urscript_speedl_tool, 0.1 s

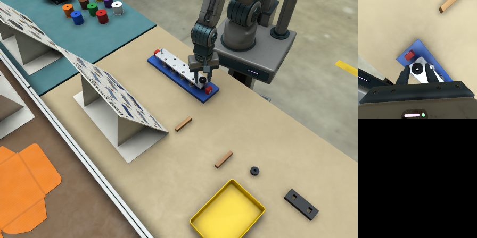R 62 813 727, 1 100 0, -99 1 -15, 40. Base. Camera 883, -4 83 55, 100 4 0

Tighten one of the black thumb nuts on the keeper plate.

speedl(in_tool([0.000, 0.000, 0.000, 0.00, 0.03, -2.00]), a=5)
rq_move(162)
set_base([0.000, 0.000, 0.00])
